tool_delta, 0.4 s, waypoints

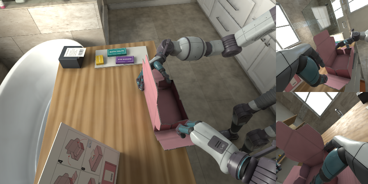R 72 660 535, 19 16 -97, -98 6 -19, 115, tips 28 -10 153, 30 127 155, 6 125 154. L 171 553 216, -15 92 37, 73 35 -58, 27, tips 22 -34 154, 30 -82 154, 6 -81 155. Base. Camera 723, -2 81 59, 100 2 0

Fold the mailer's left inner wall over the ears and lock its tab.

R488500503500500495496t481503498i500497500m500500500 L456538504518508529500t500500500i500500500m500501500 B500500500
